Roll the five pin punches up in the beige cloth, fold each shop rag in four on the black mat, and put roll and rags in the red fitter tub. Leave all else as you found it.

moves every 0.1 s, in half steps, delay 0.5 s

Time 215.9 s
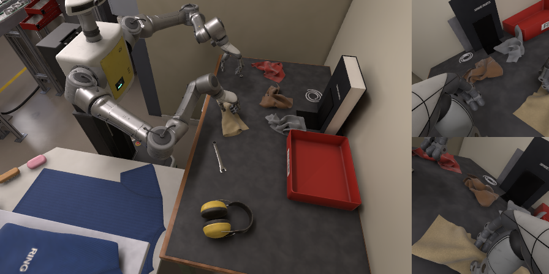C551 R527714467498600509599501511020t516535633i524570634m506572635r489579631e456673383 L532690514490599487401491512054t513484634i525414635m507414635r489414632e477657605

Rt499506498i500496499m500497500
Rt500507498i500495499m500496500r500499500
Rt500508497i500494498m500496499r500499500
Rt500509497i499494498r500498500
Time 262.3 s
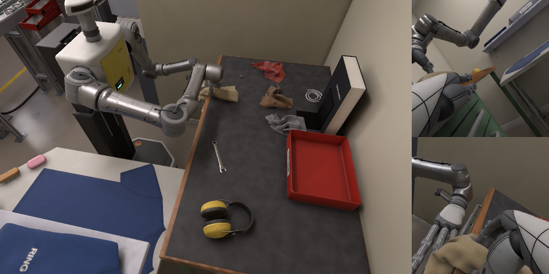C551 R508718508492600502525500597046t514520634i524582635m507582635r489580631e467666404 L488750516501577436498564577038t530395601i529348608m505334610r481344605e406739587

R487502500t501508499
R488502499501498502500t501508499
Rt501508499
Rt500508499
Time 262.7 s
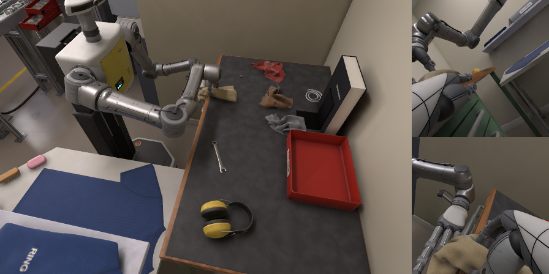C551 R506718508492600502524500597046t514520634i524582635m507582635r489580631e467666404 L488750516501577436498564577038t531395601i529348608m505334610r481344605e406739587

Rt500508499
Rt500508499
Rt500508499
Rt500508499 L497496499
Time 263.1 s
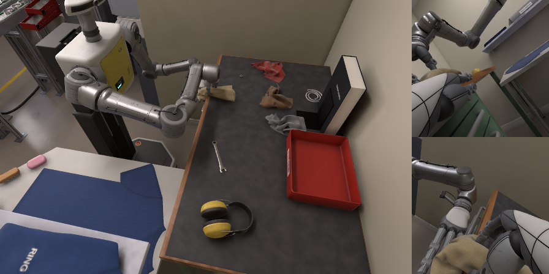C551 R504718509491600502523500597045t514521634i524581635m507582635r489581631e467667403 L488750516501577436498564577038t530395601i529348608m505334610r481344605e406739587

Rt500508499 L497492499
Rt500508499 L499490498
Rt500508499 L499490498
Rt500508499 L497492499
Rt500508499 L497492499
Rt500508499 L499490498m499500499
Rt500508499 L499490498
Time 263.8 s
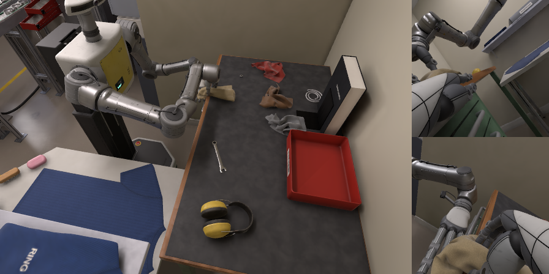C551 R504718509491600502523500597045t514521634i524581635m507582635r489581631e467667403 L487749516501577436498564577038t531395601i529348608m505334610r481344605e406739587

Rt500508499
Rt500508499 Lm499499498
Rt500508499 Lr500499498
Rt500508499
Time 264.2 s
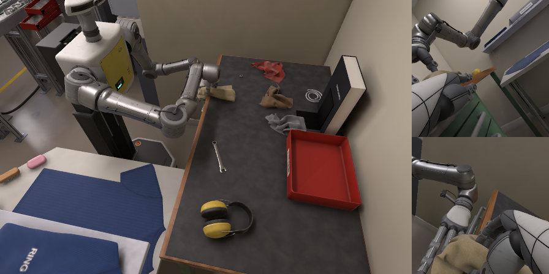C551 R504718509491600502523500597045t514521634i524582635m507582635r489581631e467666403 L487747516501577436498564577038t530395601i529348608m505334611r481344606e407738587

Rt500508499 Lm499497497r500498498
Rt500508499
Rt500508499 Lr500498497
Rt500507499 Lm499498498
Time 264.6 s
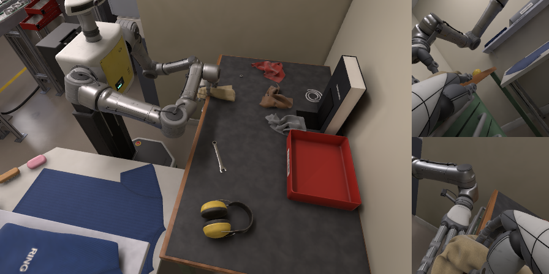C551 R504717509491600502523500597045t514521634i524582635m507582635r489581631e467666403 L487747516501577436498564577037t531395601i529348608m505336611r481344606e407738587

Rt500507499r500500501
Rt500502500i501500500m500502500r500503501 Lr500497497
Rt499493500i501507500m500508500r500509500
Rt498487500i500512500m500512500r500513500
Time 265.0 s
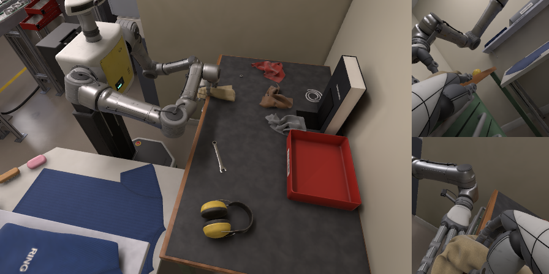C551 R504717509491600502523500597045t514521634i524582635m507582635r489581631e467666403 L487747516501577436498564577038t531395601i529348608m505335610r481343605e407738587

R497502499t498487500i500512500r500511500 Lm499500500
Ri500507500 Lr501499499
Rt500497500
Rm500501501 Lm500501501
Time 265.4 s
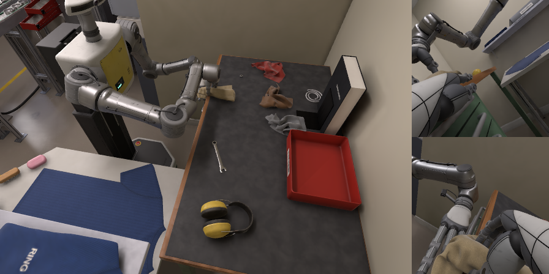C551 R504718509491600502523500597047t514520634i525582635m507583635r489582632e467667403 L488747516501577436498564577038t531395601i529348608m505333609r481344605e407738587

hold
Lr500500501
hold
hold
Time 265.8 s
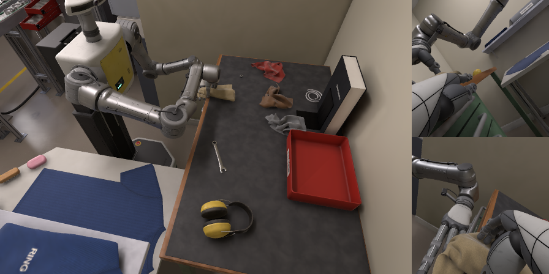C551 R504718509491600502523500597071t511507634i525595635m507594635r489595632e467667403 L488747516501577436498564577038t531395601i529348608m504333609r481342604e407738587

hold
Rm499501500
R497500499 Lm501500500
hold
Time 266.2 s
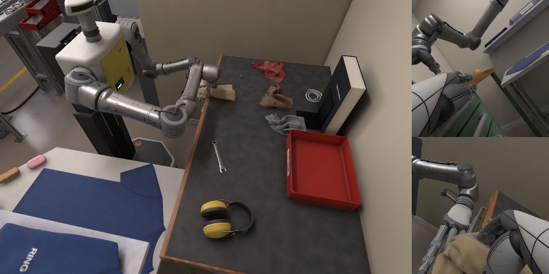C551 R504718509491600502523500597071t511507634i525595635m507594636r489595632e467667403 L488747516501577436498564577038t531395601i529348608m504334610r481342604e407738587

Lr499500499
Rm500501500
Lr499501500
Lr500500499
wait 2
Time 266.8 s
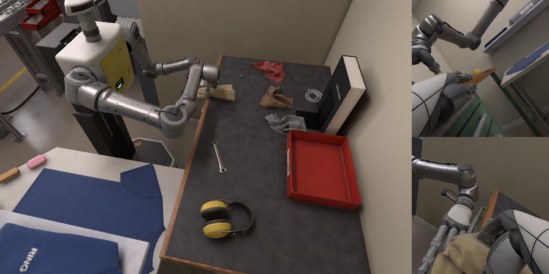C551 R504718509491600502523500597071t511507634i525595635m506595635r489595632e467667403 L488747516501577436498564577038t531395601i529348608m505335610r481343605e407738587

L497494499
R499500498 L497492499r500499499
R499500498499500498500 L500490500
R499500498m500501500 L500488500
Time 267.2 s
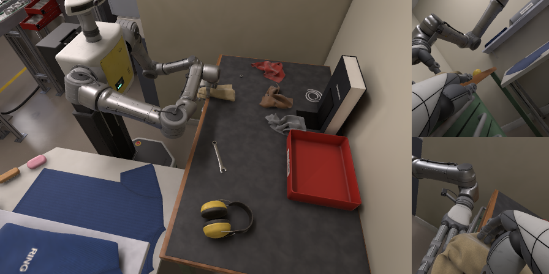C551 R504718509491600502523500597071t511507634i525595635m506595635r489595632e467667403 L488747516501577436498564577038t531395601i529348608m505335610r481345606e407738587

R501500497 L499488498r500498498
L499486498
L499486498
R499500498 L499486498r500498498
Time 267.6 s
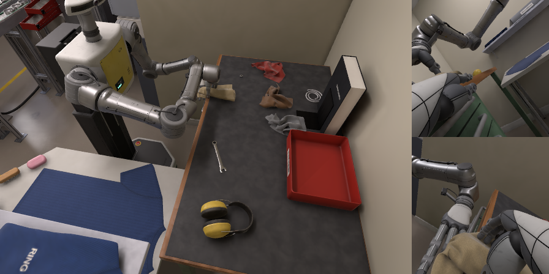C551 R504718509491600502523500597072t511507634i525595635m506595635r489595632e467667403 L488746516501577436498564577038t531395601i529348608m505335610r481345606e407738588

R501500497499500498500 L499488498
L499488498
R500500496m499500501 L499488498
L499486498
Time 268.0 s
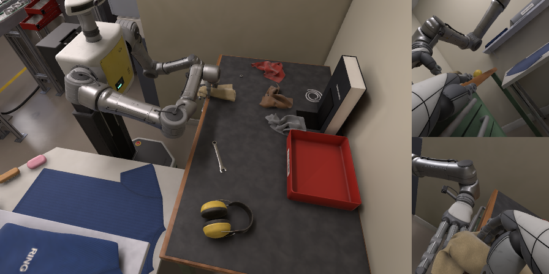C551 R505718509492600502523500597072t511507634i525595635m507595635r489595632e467667403 L488743516501577436498564577038t530395601i529348608m505335610r481344605e408738588

R501500497 L499486498
Rm500499501 L500488500
R499500498 L500488500
R501500497 L500488500r500499499
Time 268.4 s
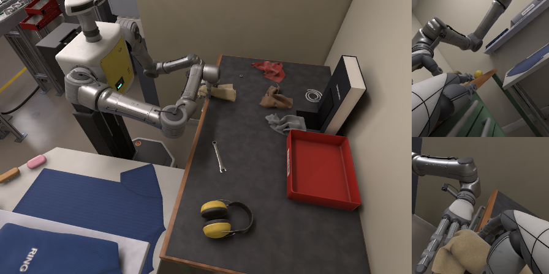C551 R506718508493600502523500597072t511507634i525595635m507595635r489595632e467667403 L488742516501577436498564577038t530395601i529348608m505335610r481344605e408738589

L499488498
R501502497 L499488498
L501488497
R501502497m499500500 L502490499
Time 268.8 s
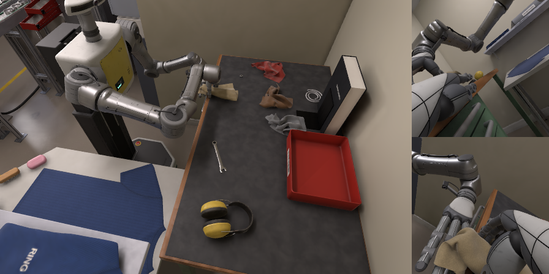C551 R506718508493600502523500597072t511507634i525595635m507595636r489595632e467667403 L489739516501577436498564577038t531395601i529348608m505335610r481343605e409737589

L500490500
L499492498
R499500498 Lr499499499
hold
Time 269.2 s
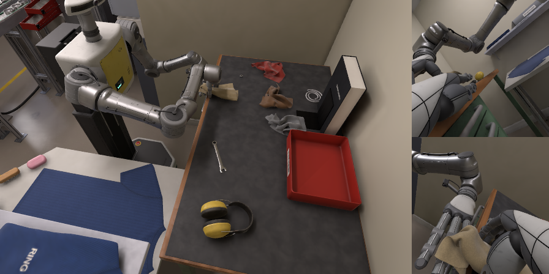C551 R507718508493600502523500597072t511507634i525595635m507594636r489595632e467667403 L489737516501577436498564577038t531395601i529348608m505335610r481343605e410737589

hold
Rm500501500
hold
hold
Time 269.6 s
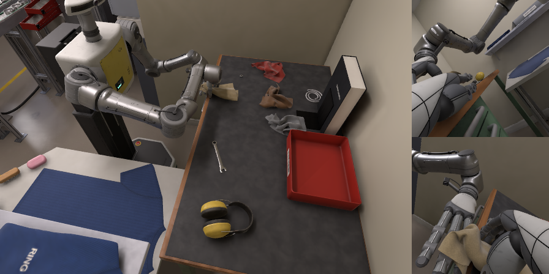C551 R507718508493600502523500597071t511507634i525595635m506594635r489595632e467667404 L489736516501577436498564577038t531395601i529348608m505335610r481343605e411737590

Lr500500499
L497498499
R499498498 L497500499r500500499
R501496497 L496504500
R501492497 L496508500
R501492497501500502500 L493510499
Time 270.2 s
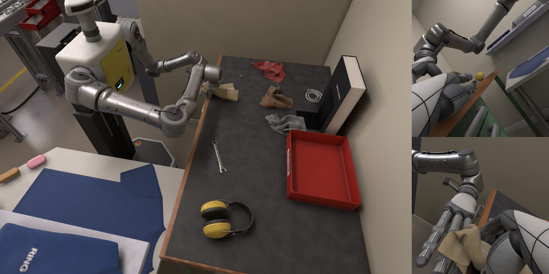C551 R507718508492600502523500597072t511507634i525595635m506595635r489595632e467667404 L489736516501577436498564577038t531395601i529348608m505335610r481343605e411737590

R503492497 L493510499r500499499
R505492496 L494510501
R505494496 L494510501r500498499
R505496498 L496512500
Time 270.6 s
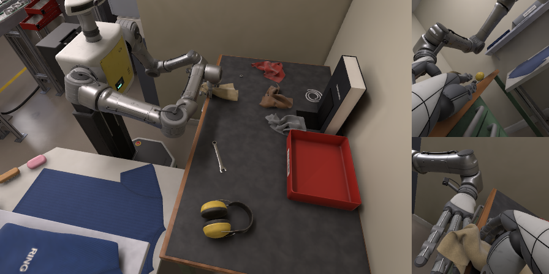C551 R507718508492600502523500597072t511507634i525595635m506595635r489595632e467666404 L489737516501577436498564577038t531395601i529348608m505335610r481344605e410737590

R505498498 L496512500
R505498498 L496510500r500500499
R505498496 L497510499r500499498
R505498496 L497510499r500499498
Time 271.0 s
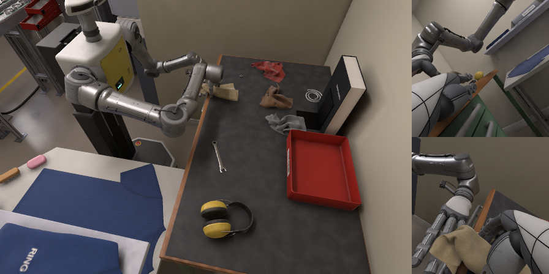C551 R509717507491600502523500597072t511507634i525595635m506595635r489595632e467666404 L488740516501577436498564577038t531395601i529348608m505335610r481344605e408737589

R505498498 L497510499r500499498
R505498498 L497512499r500499498
R505500498 L497512499r500498497e499506487
R505500498 L497510499r500497497e499506487
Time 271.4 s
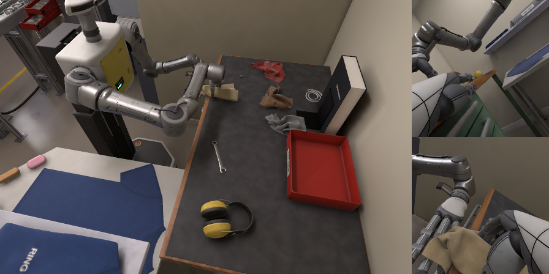C551 R510717507491600502523500597072t511507634i525595635m506595635r489595632e468666404 L487743516501577436498564577038t531395601i529348608m505335610r481343605e407738589

R505500496 L497510497e500502496
R503502497 L497512499
R501504497 L497512499r499498497
R502504499 L497510499r500499499
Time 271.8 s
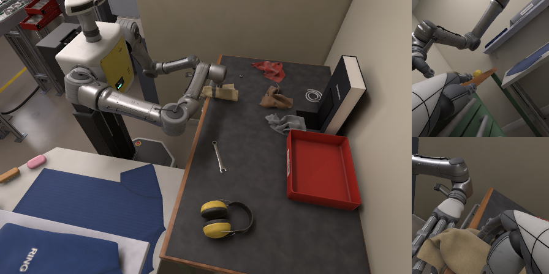C551 R512717507491600502523500597072t511507634i525595635m506595635r489595632e468665405 L487746516501577436498564577038t531395601i529348608m505335610r481346609e406738588

R499504498 L497506499r500501500
R499502498 L497504499
Lr500501501
hold
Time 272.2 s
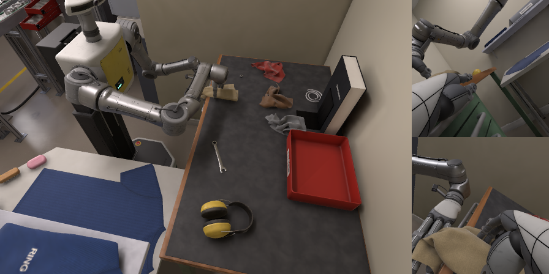C551 R514718506491600502523500597072t511507634i525595635m506595635r489595632e468666406 L487748516501577436498564577038t531395601i529348608m505335610r481343605e406739587

Rm500499500
hold
hold
hold
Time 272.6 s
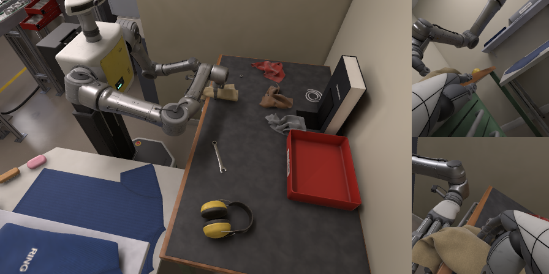C551 R514718506492600502523500597072t511507634i525595635m506595635r489595632e468666406 L487750516501577436498564577038t531395601i529348608m505335610r481344605e405739587

Rt501503500i500497500m500497500r500497500
Rt500504500m500499500r500495500
Rt500510500i499494500m500497500r500494500
Rt501515499i499491500m500495500
Rt501515499m500494500r500496499
Rt501514499i500491500m500494500r500495499
Rt501514499m500494500r500495500
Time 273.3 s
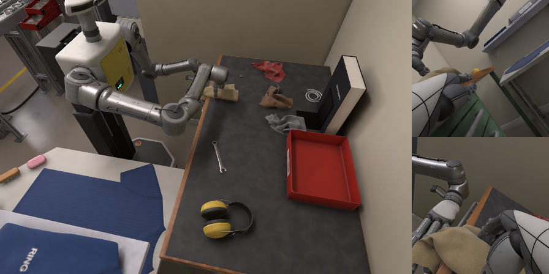C551 R514718506492600502523500597070t512508634i525594635m506594635r489594632e468666406 L487750516501577436498564577038t531395601i529348608m505335610r481343605e405739587

Rt501514499i500491500r500495500
R497500497498500501500t501515498i500491499
Rt501515498m500494499
Rt501515498i499491499r500495500
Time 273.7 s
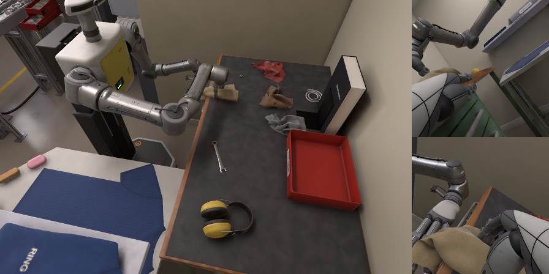C551 R514718506492600502523500597061t512513634i525590636m507591635r489589631e468666406 L487750516501577436498564577038t531395601i529348608m505335610r481343605e406739587

Rt501515498i499491499m500494499r500495500
Rt501515498
R497502499t501515499
Rt501516499r500498500
Rt501516499
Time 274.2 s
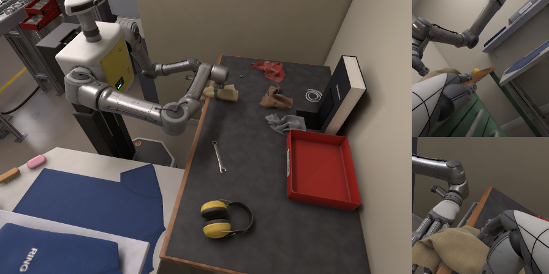C551 R514718506491600502523500597058t513514634i525588635m507589635r489587631e468666406 L487750516501577436498564577038t531395601i529348608m505335610r481343605e406739587

Rt501516498i500492500m500494500
Rt501516498
Rt501516498
Rt501516498
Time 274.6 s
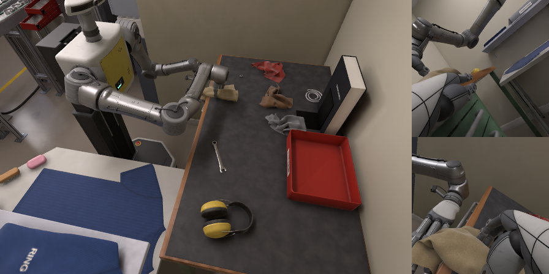C551 R514718506491600502523500597058t512513634i524587635m507588635r489586632e468666406 L487750516501577436498564577038t531395601i529348608m505335610r481343605e406739587

Rt501516498i499491499
Rt501516498
Rt501516498
Rt501516498
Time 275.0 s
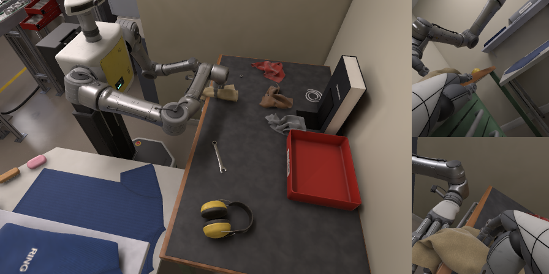C551 R514718506491600502523500597058t513514634i525587635m507588635r489587632e468666406 L487750516501577436498564577038t531395601i529348608m505335610r481343605e406739587

R493502499t501516498
R490502498t501516498e499498498
R487502500t501517498e498498496
R485502500t501517498e499500498
R483502501t501517498e500502500
R486502502t501517498e501500502
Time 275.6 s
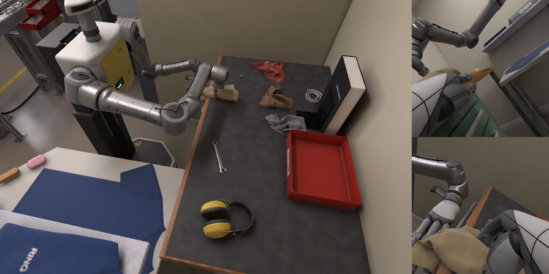C551 R514718506491600502523500597058t512513634i525587635m507588635r489586632e468666406 L487750516501577436498564577038t531395601i529348608m505335610r481343605e406739587

R486502502t501517498
R486502502t501517498
R485502500t501517498
R485502500t501517498
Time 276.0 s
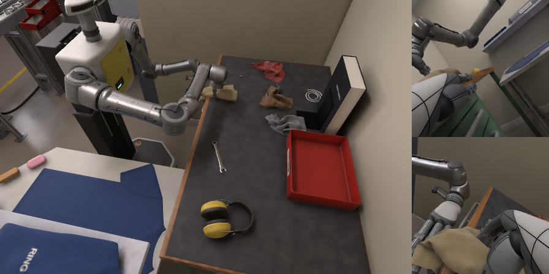C551 R512718506492600502523500597058t512514634i524587635m507588635r489586632e468665405 L487750516501577436498564577038t531395601i529348608m505335610r481343605e405739587

R485502500t501517498
R486502502t501517498
R486502502t501517498
R485502500t501517498
